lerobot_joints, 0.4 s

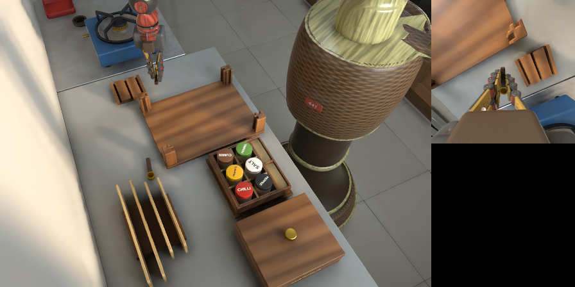R joints 50 36 36 75 0 32 -92, 432 -475 78, 0 -1 -100, 68 -74 1, 11. Torso joints 345. Base. Camera 935 281 917, -42 -40 -82, -69 72 0
{"j1.pos": 49.8, "j2.pos": 35.9, "j3.pos": 36.3, "j4.pos": 75.3, "j5.pos": -0.1, "j6.pos": 31.6, "j7.pos": -92.3, "grip.pos": 8, "t1.pos": 344.7, "forward.pos": 0.0, "left.pos": 0.0, "turn_left.pos": 0.0}

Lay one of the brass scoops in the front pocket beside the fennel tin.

{"j1.pos": 45.4, "j2.pos": 25.5, "j3.pos": 39.1, "j4.pos": 85.3, "j5.pos": 0.0, "j6.pos": 29.6, "j7.pos": -57.1, "grip.pos": 0, "t1.pos": 344.6, "forward.pos": 0.0, "left.pos": 0.1, "turn_left.pos": 0.0}
